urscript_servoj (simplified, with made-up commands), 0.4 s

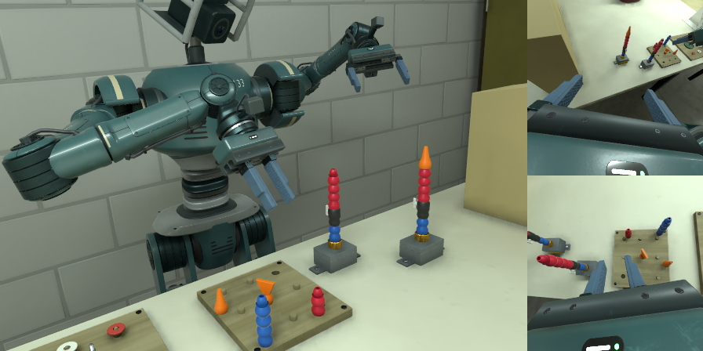R joints 82 33 -72 121 -125 91 67, 479 -61 1155, 61 16 -78, 26 -97 0, 33. L joints 91 136 -56 135 -45 62 -28, 264 383 1292, 75 -35 -56, -47 -88 -8, 110. Torso joints 494. Base. Camera 1020 -380 1388, -84 46 -29, 50 87 -7
right: servoj([1.4385, 0.5808, -1.2598, 2.1145, -2.1836, 1.5830, 1.1680])
right: rq_move(178)
left: servoj([1.5876, 2.3786, -0.9758, 2.3500, -0.7807, 1.0802, -0.4810])
left: rq_move(0)
set_torso([0.494])
set_base([0.000, 0.000, 0.0000])

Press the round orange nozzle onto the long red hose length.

right: servoj([1.3553, 0.8228, -1.2505, 2.1336, -2.2064, 1.4861, 1.0943])
left: servoj([1.5884, 2.3802, -0.9778, 2.3519, -0.7819, 1.0790, -0.4818])
